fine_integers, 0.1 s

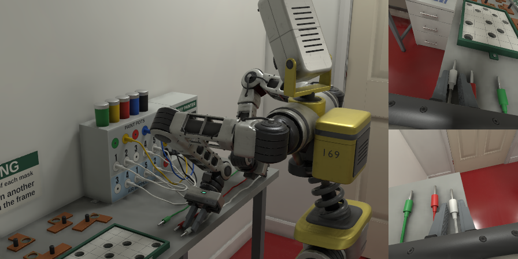R 299 -277 18, 1 -82 -57, -100 -1 1, 19. L 300 202 18, 1 82 -57, 100 -1 0, 19. Base. Camera -439 1338 756, 51 -80 -31, -84 -54 0
29860,-27693,1754,16564,-16286,8572,1949,30041,20246,1781,-16548,-16340,-8593,1898,0,0,0

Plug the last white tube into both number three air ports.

29855,-27669,1592,16579,-16291,8587,1949,30024,20254,1599,-16570,-16349,-8582,1898,13,1,0
